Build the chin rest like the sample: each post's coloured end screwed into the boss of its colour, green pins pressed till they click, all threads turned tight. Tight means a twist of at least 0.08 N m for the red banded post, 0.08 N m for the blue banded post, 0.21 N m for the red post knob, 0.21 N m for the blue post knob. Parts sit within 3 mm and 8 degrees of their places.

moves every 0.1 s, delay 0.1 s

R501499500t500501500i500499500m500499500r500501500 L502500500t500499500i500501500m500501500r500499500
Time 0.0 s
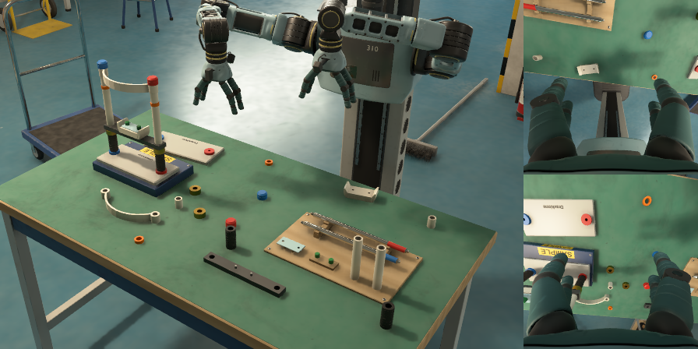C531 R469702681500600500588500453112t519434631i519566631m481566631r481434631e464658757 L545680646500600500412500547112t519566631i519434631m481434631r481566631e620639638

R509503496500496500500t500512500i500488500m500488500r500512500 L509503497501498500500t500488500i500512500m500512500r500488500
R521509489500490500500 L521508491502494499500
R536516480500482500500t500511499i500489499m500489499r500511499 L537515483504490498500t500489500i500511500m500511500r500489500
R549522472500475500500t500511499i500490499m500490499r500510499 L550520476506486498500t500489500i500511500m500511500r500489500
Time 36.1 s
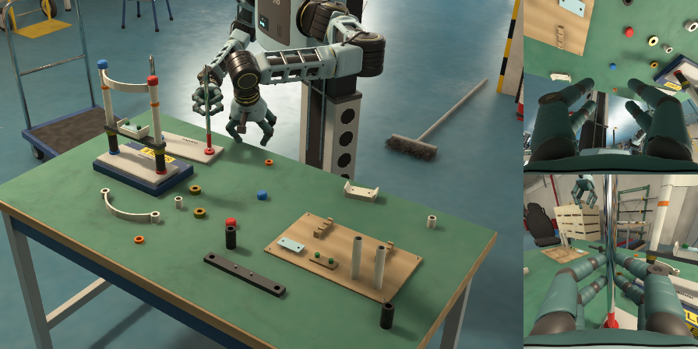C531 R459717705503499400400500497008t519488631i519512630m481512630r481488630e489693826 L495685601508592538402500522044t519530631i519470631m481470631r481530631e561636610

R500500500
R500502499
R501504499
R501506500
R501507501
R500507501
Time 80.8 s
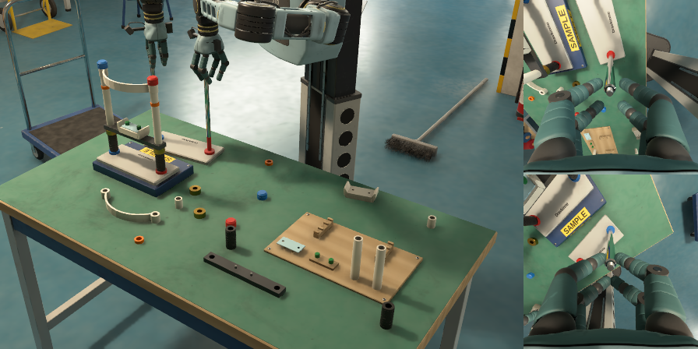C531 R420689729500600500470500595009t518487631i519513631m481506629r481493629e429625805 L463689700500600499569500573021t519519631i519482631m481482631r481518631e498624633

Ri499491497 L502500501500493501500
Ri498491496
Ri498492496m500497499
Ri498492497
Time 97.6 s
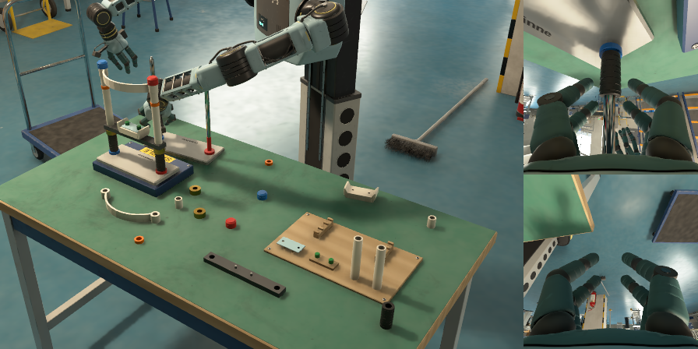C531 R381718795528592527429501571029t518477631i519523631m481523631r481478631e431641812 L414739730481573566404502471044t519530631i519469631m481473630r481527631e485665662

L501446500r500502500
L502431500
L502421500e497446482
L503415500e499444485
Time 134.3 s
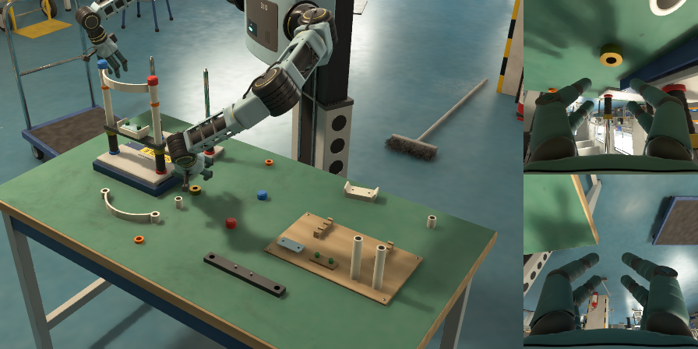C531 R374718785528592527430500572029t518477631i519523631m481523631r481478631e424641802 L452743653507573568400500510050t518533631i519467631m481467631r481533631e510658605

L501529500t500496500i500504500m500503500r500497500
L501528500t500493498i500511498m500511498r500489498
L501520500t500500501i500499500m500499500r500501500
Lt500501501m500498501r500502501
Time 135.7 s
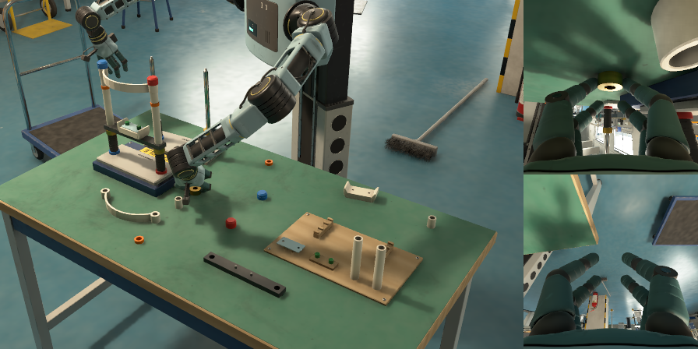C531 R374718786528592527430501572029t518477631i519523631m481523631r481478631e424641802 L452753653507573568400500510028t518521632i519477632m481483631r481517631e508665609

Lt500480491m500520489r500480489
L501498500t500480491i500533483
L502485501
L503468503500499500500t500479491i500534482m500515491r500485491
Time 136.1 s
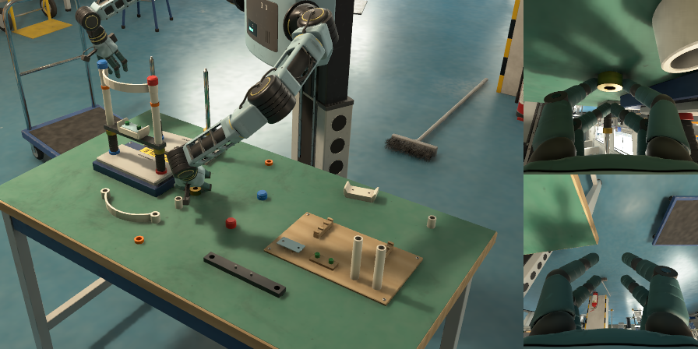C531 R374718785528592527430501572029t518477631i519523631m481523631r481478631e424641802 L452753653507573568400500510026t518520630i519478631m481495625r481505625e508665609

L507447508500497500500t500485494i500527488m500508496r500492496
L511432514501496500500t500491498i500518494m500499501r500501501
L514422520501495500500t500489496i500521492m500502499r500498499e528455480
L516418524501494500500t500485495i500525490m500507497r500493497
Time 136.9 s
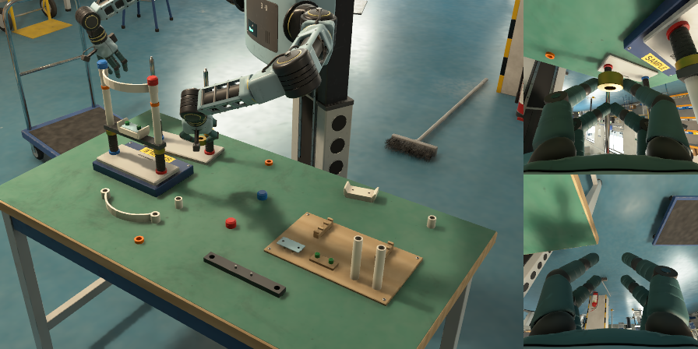C531 R374718785528592527430501572029t518477631i519523631m481523631r481478631e424641802 L457713663499573568400499499026t518521630i519478631m481494626r481506625e523642598

L478439554501492499500i500535481
L469447559501493499500r500484490e456470518
L461457562501493500500t500478491m500516490
L456463563501493501500
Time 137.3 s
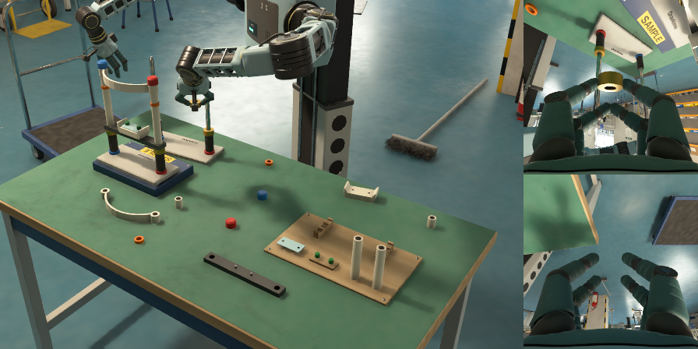C531 R374718785528592527430500572029t518477631i519523631m481523631r481478631e424641802 L451692680494574567400500490026t518520630i519478631m481495625r481505625e516633601

L454467564501492501500
L453467565501492501500
L452468565501492501500
L452468565501492501500
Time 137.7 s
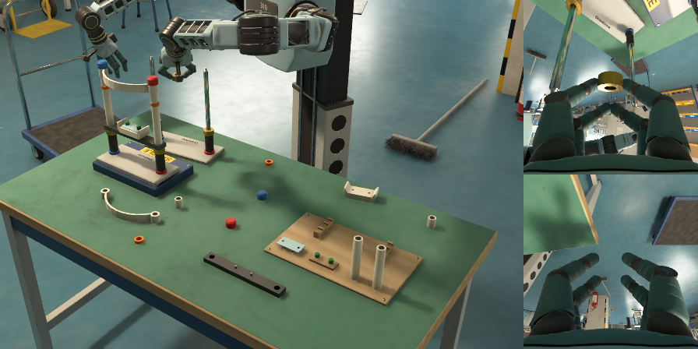C531 R374718785528592527430500572029t518477631i519523631m481523631r481478631e424641802 L436681701488574567402500482026t518521630i519478631m481495625r481505625e498624613

L453470563501492501500
L456474559500493501500
L466488547500494501500
L477502532
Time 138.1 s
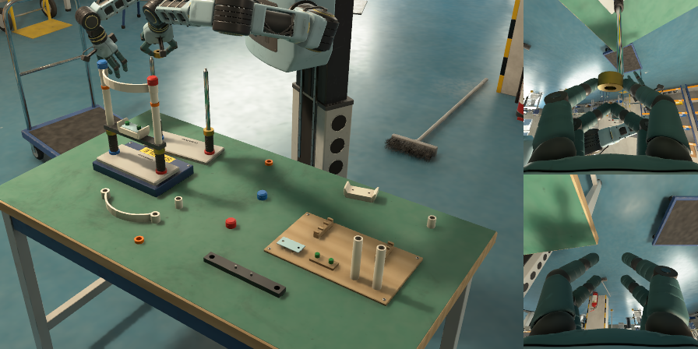C531 R374718786528592527430500572029t518477631i519523631m481523631r481478631e424641802 L421672721483574565403501475026t518521630i519478631m481495625r481505625e484619631

L488508517501497501500
hold
hold
hold
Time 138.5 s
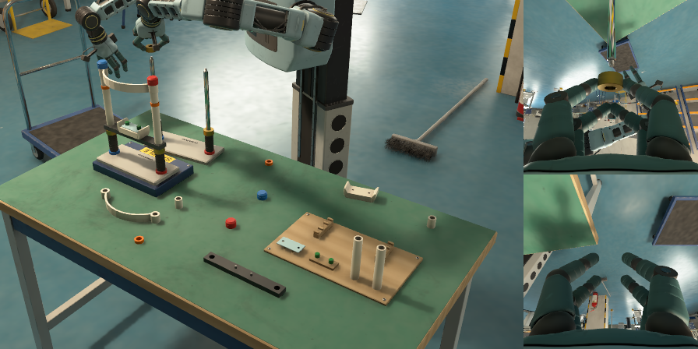C531 R374718786528592527430500572029t518477631i519523631m481523631r481478631e424641802 L415673730481574565404501471026t518521630i519478631m481495625r481505625e479620640

hold
L501500500
L501502500
L501504500
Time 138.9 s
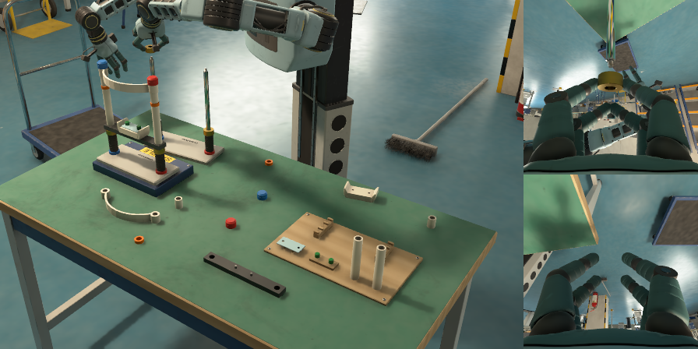C531 R374718786528592527430501572029t518477631i519523631m481523631r481478631e424641802 L414673730480573565404500471026t518521630i519478631m481495625r481505625e479620640

L501506500
L501506500
L501507500501500500500
L502507500
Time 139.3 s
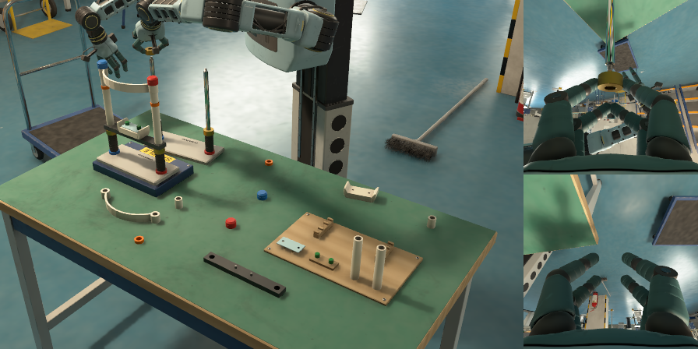C531 R374718785528592527430501572029t518477631i519523631m481523631r481478631e424641802 L414675730480573565404500471026t518521630i519478631m481495625r481505625e478621640

L502507500
L502506499
L502506499
L502506500
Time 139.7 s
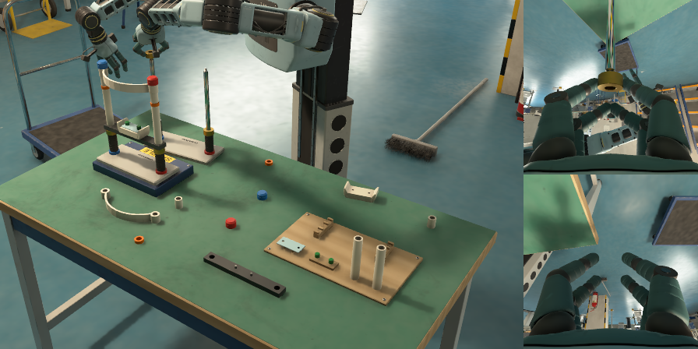C531 R374718785528592527430501572029t518477631i519523631m481523631r481478631e424641802 L414678730480573566404501471026t518521630i519478631m481495625r481505625e478622640

L502507500
L501507500
L501507499
hold
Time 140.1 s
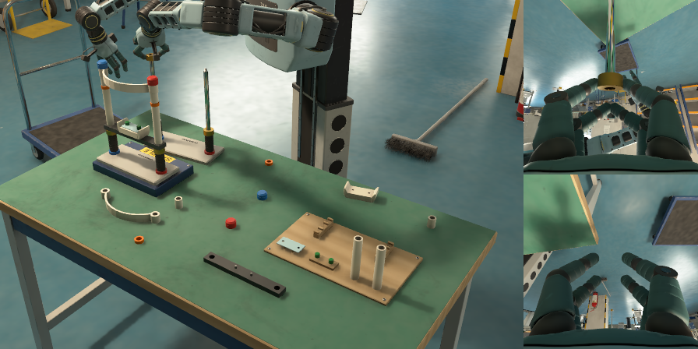C531 R374718785528592527430501572029t518477631i519523631m481523631r481478631e424641802 L414680731480573566404501471026t518520630i519478631m481495625r481505625e478623640

hold
hold
hold
L501514500
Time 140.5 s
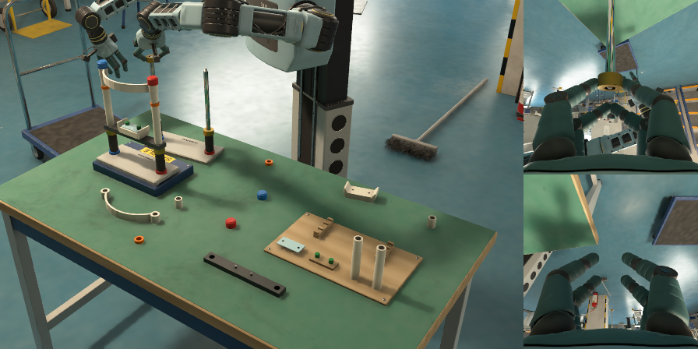C531 R374718785528592527430501572029t518477631i519523631m481523631r481478631e424641802 L414681730480573566404501471026t518520630i519478631m481495625r481505625e477624640

L501529500
L501546500
L501556500
L501563500
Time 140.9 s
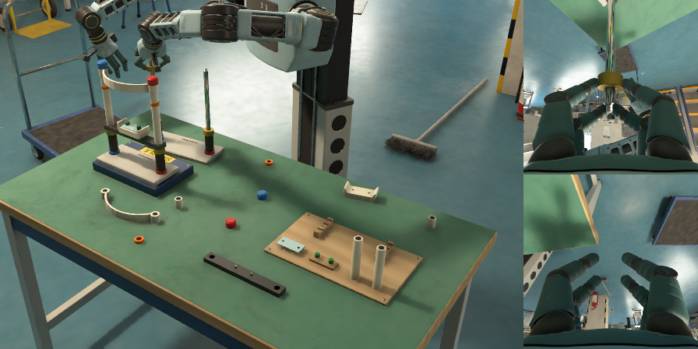C531 R374718785528592527430500572029t518477631i519523631m481523631r481478631e424641802 L414691730481573566404501471026t518520630i519478631m481495625r481505625e476628641

L500565500i500536480
L500566500
L500565500
L500560500
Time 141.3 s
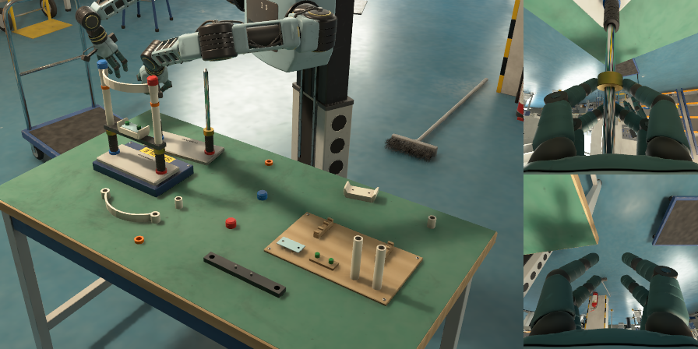C531 R374718785528592527430500572029t518477631i519523631m481523631r481478631e424641802 L414712730481573566404501471026t518520630i519478631m481495625r481505625e474641643

L500553501t500480492
L500542500
L500531501
L500518500
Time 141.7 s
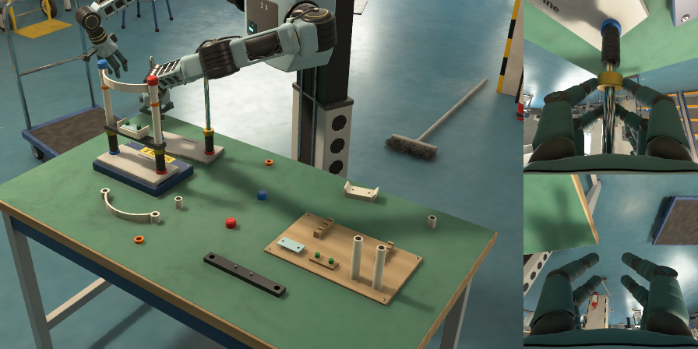C531 R374718785528592527430500572029t518477631i519523631m481523631r481478631e424641802 L414729730481573566404501471026t518520630i519478631m481495625r481505625e474654646

hold
hold
L500500500
hold
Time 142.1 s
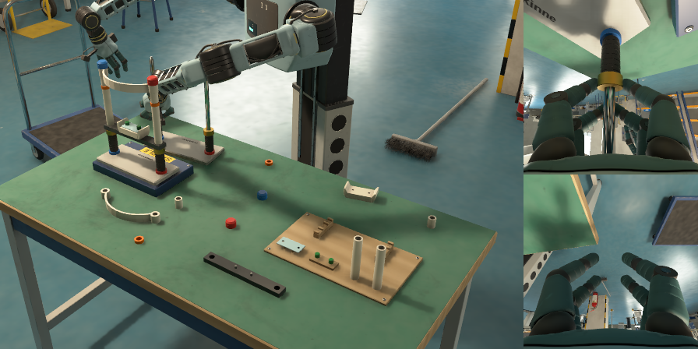C531 R374718785528592527430500572029t518477631i519523631m481523631r481478631e424641802 L414733730481573566404501471026t518520630i519478631m481495625r481505625e475657647

hold
L500500501t500489496i500520492m500509495r500491495
Lt501500500i500499500m500501500r500501500
L500501501t500502500i500498500m500498500r500502500
Lt500504500i500497500m500496500r500504500
Lt500511501i500491500m500483503r500515503
Lt500511501i500489500m500480504r500519504
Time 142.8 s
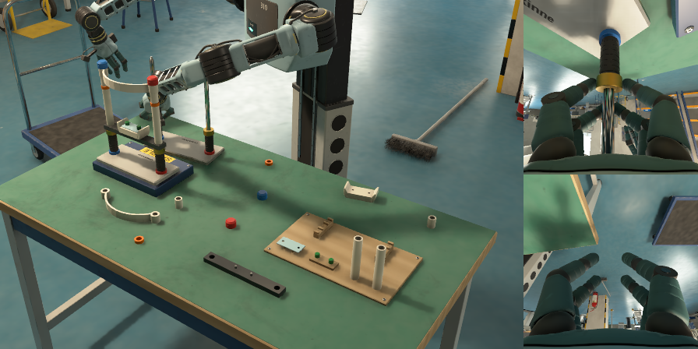C531 R374718786528592527430501572029t518477631i519523631m481523631r481478631e424641802 L414733731480573566404501471032t519522630i519474631m481492626r481508626e475658648

L502498499t500506501i500493500m500482504r500518504
L502496499i500499500m500488502r500512502
L502483499m500493501r500508501
L501466500m500496501r500505501
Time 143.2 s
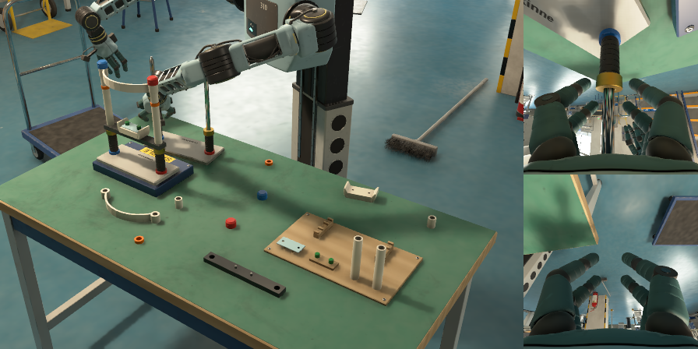C531 R374718785528592527430500572029t518477631i519523631m481523631r481478631e424641802 L414733731480573566404501471049t519532631i519466631m481473630r481527630e475658648

L501445499m500497501
L501430500t500501500
L502420500e501445490
L502415500
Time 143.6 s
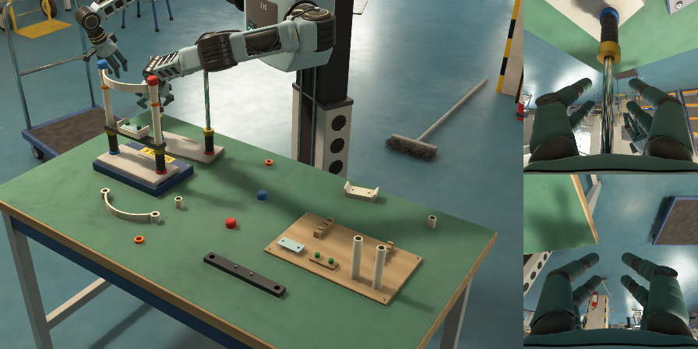C531 R374718785528592527430501572029t518477631i519523631m481523631r481478631e424641802 L414718730480573566405500470048t519532631i519467631m481469631r481532631e474646644

L503413500
L504413500
L510415496500500499500
L520423491498499499500
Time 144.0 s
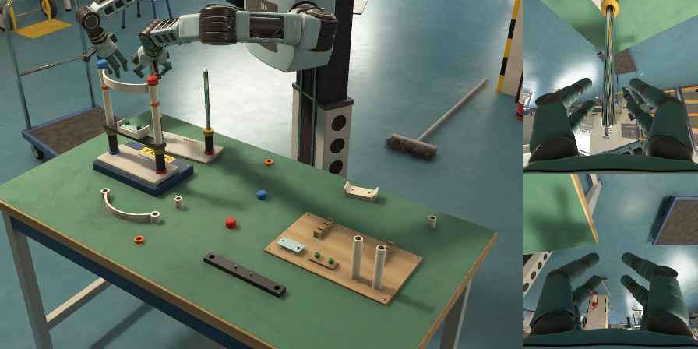C531 R374718786528592527430501572029t518477631i519523631m481523631r481478631e424641802 L414691730480573565405500470049t519532631i519467631m481468631r481532631e476628641

L538446479496497498500
L554472467494495498500
L560496452492493497500
L556511441491492496500
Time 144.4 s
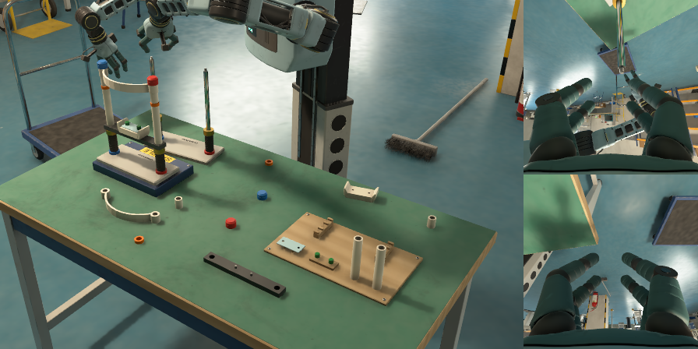C531 R374718786528592527430501572029t518477631i519523631m481523631r481478631e424641802 L423671725478576562406500467049t519532631i519467631m481468631r481532631e485612635

L547521432491492495500
L539527428491493495500
L533531426491493495500
L530532425491493495500
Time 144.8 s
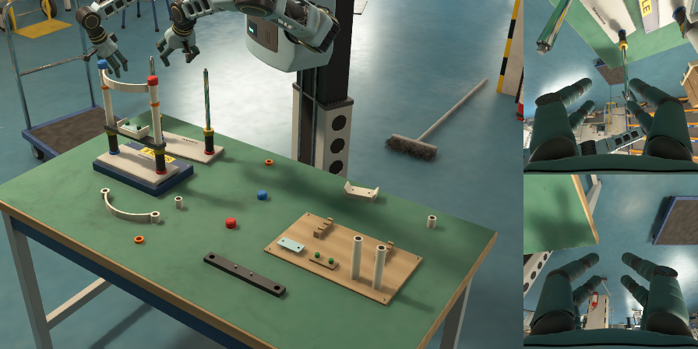C531 R374718785528592527430501572029t518477631i519523631m481523631r481478631e424641802 L439676704476582552409500458049t519532631i519467631m481468631r481532631e501604622

L528533424491493495500
L528533424492492495500e541518468
L528534424492492494500e543533464
L527534424491492494500e546547463
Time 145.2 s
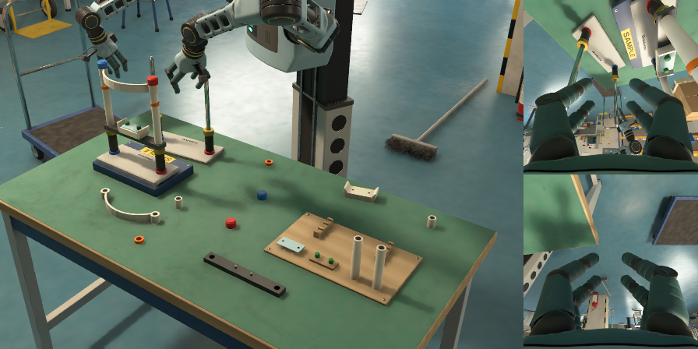C531 R374718785528592527430501572029t518477631i519523631m481523631r481478631e424641802 L447687679476587543413500451049t519532631i519467631m481468631r481532631e515607611

L527534423491492494500e549556467
L527534423491492494500e549558475
L527535422491492494500e549552483
L527535422491492494500e545541491
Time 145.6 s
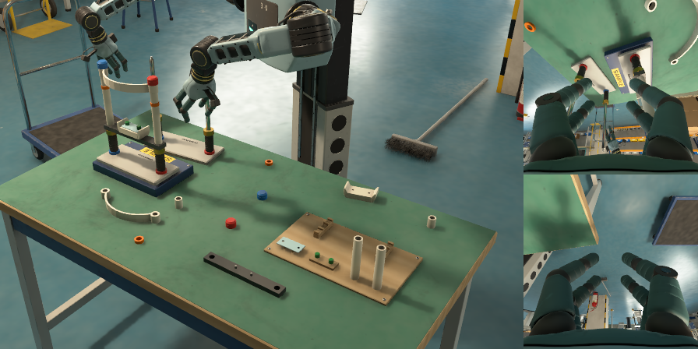C531 R374718785528592527430501572029t518477631i519523631m481523631r481478631e424641802 L455698654478592534417501444049t519532631i519467631m481468631r481532631e531624599

L527535422491492493500e540533496
L528535422491492493500e532523500
L528535423491492493500e527519501
L528534423492492493500e520513502
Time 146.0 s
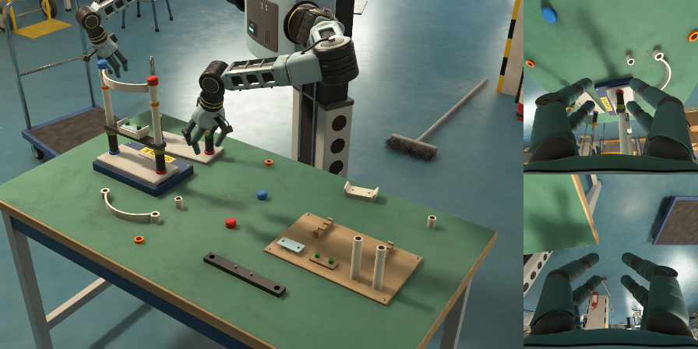C531 R374718785528592527430501572029t518477631i519523631m481523631r481478631e424641802 L463709629481595524423500437049t519532631i519467631m481468631r481532631e545636597

L527534423492492493500e514512501
L527534423492492493500
L527534423492492493500
L527534423492492492500
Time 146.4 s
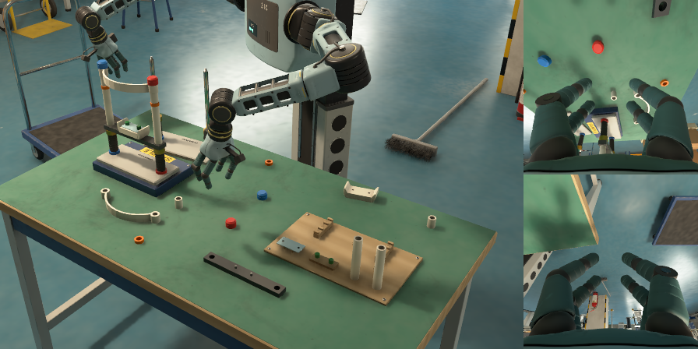C531 R374718785528592527430500572029t518477631i519523631m481523631r481478631e424641802 L471720604486598515429500430049t519532631i519467631m481468631r481532631e551640597

L528534423493492492500
L527534424493492492500
L526534426493492493500
L524534432493493493500
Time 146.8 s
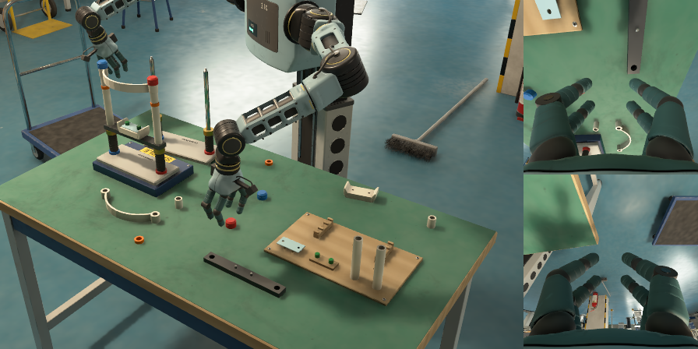C531 R374718785528592527430500572029t518477631i519523631m481523631r481478631e424641802 L479731579493600507435501424049t519532631i519467631m481468631r481532631e548643597

L519535449494495495500
L513534468496497497500
L507525485
L504514494
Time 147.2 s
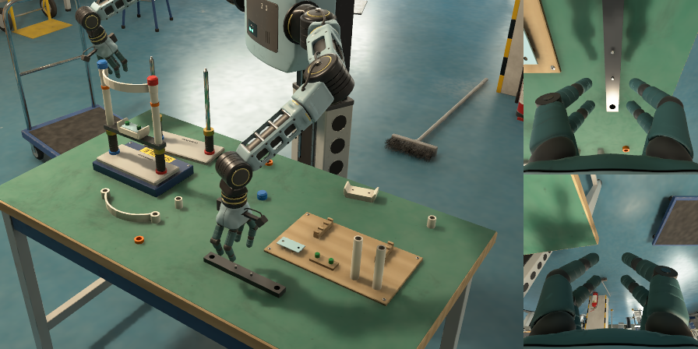C531 R374718785528592527430500572029t518477631i519523631m481523631r481478631e424641802 L485742560499600502440501420049t519532631i519467631m481468631r481532631e539647597

hold
hold
hold
hold
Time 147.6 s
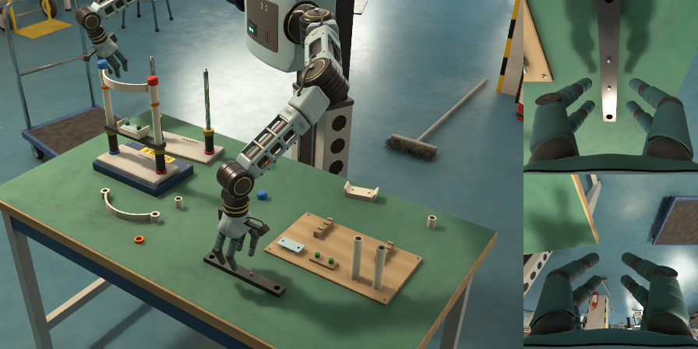C531 R374718785528592527430500572029t518477631i519523631m481523631r481478631e424641802 L485746559500600500441500419049t519532631i519467631m481468631r481532631e537649597

hold
hold
L500499501
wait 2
L502511502t500495500i500505500m500504500r500496500
L503522502499499499500
L503529502t500499500i500501500m500502500r500499500e484513503
L502528502t500495499i500508499m500509498r500491499e482513503
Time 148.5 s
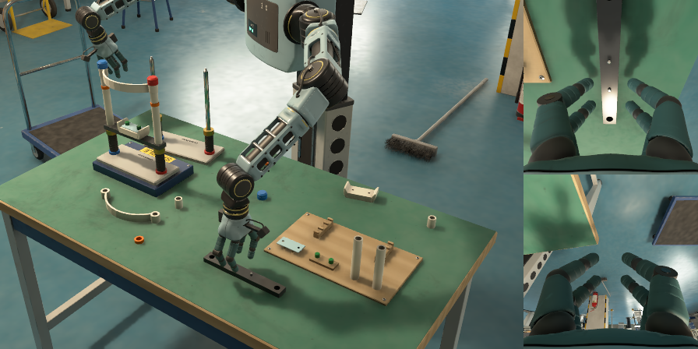C531 R374718785528592527430500572029t518477631i519523631m481523631r481478631e424641802 L486749559500600500441500419042t519529631i519470631m481470631r481530631e536650597

L502520501500500500500t500499500i500501500m500501500r500499500
Lt500495499i500506499m500506499r500494499
Lt500501501i500499501m500498501r500502501
hold
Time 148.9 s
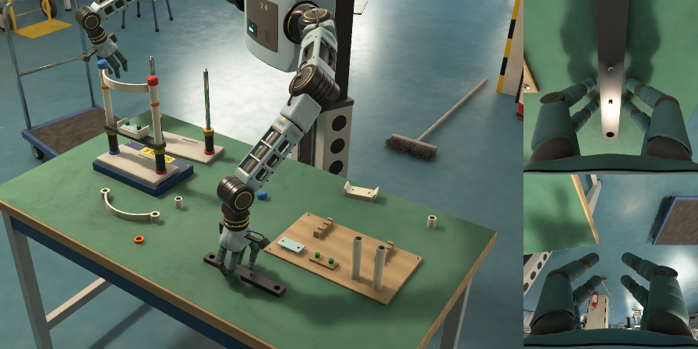C531 R374718785528592527430500572029t518477631i519523631m481523631r481478631e424641802 L486756559501600500441500419036t519526631i519474631m481475631r481526631e532653598

hold
Lt500495500i500505500m500505500r500495500
L501501500
Lt500494500i500506500
